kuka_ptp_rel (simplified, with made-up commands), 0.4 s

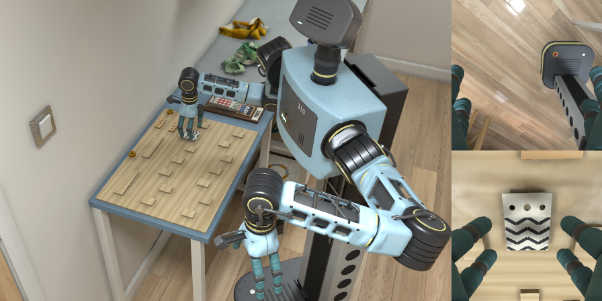R joints -22 21 38 108 30 -100 105, 262 -500 47, 0 0 -100, -66 -75 0, 63, tips 18 -40 131, 19 39 131, -19 39 131, -19 -39 131. L joints 151 79 -131 113 107 -105 122, 384 370 396, 0 0 -100, 0 -100 0, 112, tips 19 66 131, 19 -66 131, -19 -66 131, -19 66 131. Torso joints 789. Base. Camera 676 936 1288, -27 -69 -67, -94 35 2

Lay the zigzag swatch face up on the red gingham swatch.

R: PTP_REL {A1 0.02, A2 -0.69, A3 -0.94, A4 -2.48, A5 -0.92, A6 2.88, A7 -0.80}
R: GRIP(56.1)
R: SET_thumb({thumb_x 0.0, thumb_y 4.5, thumb_z 0.0})
R: SET_index({index_x 0.0, index_y -6.6, index_z -0.5})
R: SET_middle({middle_x 0.0, middle_y -6.6, middle_z -0.5})
R: SET_ring({ring_x 0.0, ring_y 6.5, ring_z -0.5})
L: PTP_REL {A1 0.04, A2 0.05, A3 0.01, A4 0.05, A5 -0.01, A6 -0.04, A7 0.02}
